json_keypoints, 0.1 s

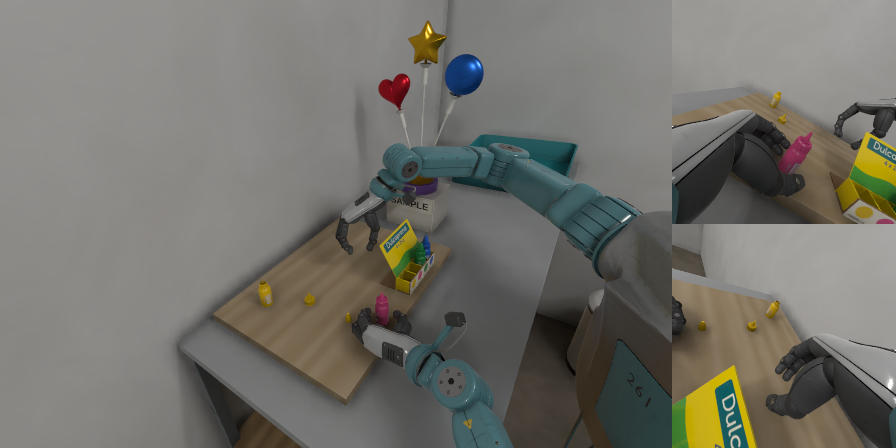R 510 -450 88, 0 10 -99, 100 -6 -1, 31, tips 14 24 124, 24 70 125, 6 70 126. L 489 -265 46, -13 -94 -33, -99 14 0, 43, tips 15 -18 124, 21 -75 126, 4 -76 126. Base. Camera 575 215 555, -2 -86 -51, -100 6 -7
{"right": {"points": [510.7, -462.6, 207.7, 484.8, -448.8, 88.6, 535.8, -451.7, 88.1], "thumb": [14.5, 23.7, 123.9], "index": [23.9, 69.7, 124.9], "middle": [6.3, 70.0, 125.7]}, "left": {"points": [505.0, -152.8, 85.6, 458.1, -260.8, 46.4, 520.5, -269.5, 46.5], "thumb": [15.1, -17.7, 124.4], "index": [21.0, -75.4, 125.8], "middle": [3.7, -76.1, 125.6]}, "base": [0.0, 0.0, 0.000]}

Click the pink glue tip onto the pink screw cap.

{"right": {"points": [483.2, -480.2, 204.3, 452.4, -473.7, 85.7, 500.5, -456.0, 85.2], "thumb": [14.7, 23.8, 123.9], "index": [23.9, 69.8, 124.9], "middle": [6.3, 69.9, 125.7]}, "left": {"points": [505.2, -152.9, 85.2, 458.1, -260.9, 46.0, 521.1, -269.7, 46.1], "thumb": [15.1, -17.0, 124.3], "index": [20.9, -75.5, 125.8], "middle": [3.7, -76.2, 125.6]}}
